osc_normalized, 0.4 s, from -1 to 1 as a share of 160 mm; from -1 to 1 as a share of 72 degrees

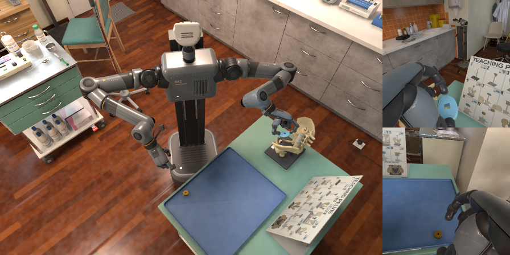R 483 -145 225, -12 45 -89, 99 15 -6, 28, tips 17 16 108, 27 77 109, 6 43 74, -13 40 67. L 475 397 348, 53 10 -84, 2 -99 -11, 24, tips 17 -18 108, 26 -74 109, 6 -45 64, -14 -43 57. Base. Camera 1100 -79 1389, -57 4 -82, 11 99 -3

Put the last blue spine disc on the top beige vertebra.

[0.000, 0.000, 0.000, 0.000, 0.000, 0.000, 0.43, 0.000, 0.000, 0.000, 0.000, 0.000, 0.000, 0.000, 0.000, 0.000, 0.000, 0.000, 0.000, -0.180, 0.488, -0.126, -0.069, 0.015, 0.288, 0.81, 0.000, 0.000, 0.000, 0.000, 0.000, 0.000, 0.000, 0.000, 0.000, 0.000, 0.000, 0.000, 0.000, 0.000, 0.000]
